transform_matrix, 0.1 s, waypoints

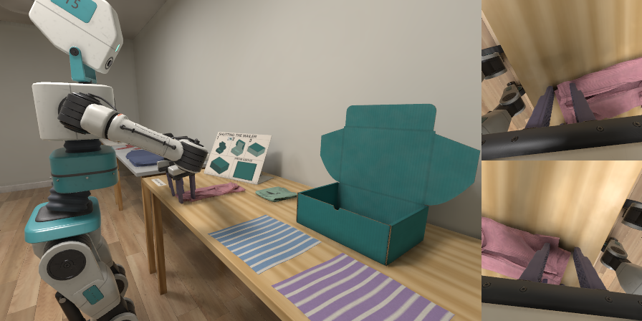R 408 -20 18, 9 16 -98, -98 -15 -12, 50. L 401 84 17, 11 -16 -98, 99 -11 13, 34. Base. Camera 50 -1043 405, 52 83 -20, 84 -54 0
right matrix: 0.161 -0.983 0.093 0.408 -0.977 -0.145 0.156 -0.020 -0.140 -0.116 -0.983 0.018; gripper: 0.050
left matrix: 0.123 0.986 0.109 0.401 0.982 -0.105 -0.156 0.084 -0.143 0.127 -0.982 0.017; gripper: 0.034
base: 0.000 0.000 0.000

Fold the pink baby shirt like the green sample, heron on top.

right matrix: 0.167 -0.981 0.097 0.414 -0.976 -0.151 0.155 -0.018 -0.138 -0.120 -0.983 0.016; gripper: 0.032
left matrix: 0.131 0.986 0.102 0.405 0.981 -0.115 -0.154 0.084 -0.140 0.120 -0.983 0.017; gripper: 0.025
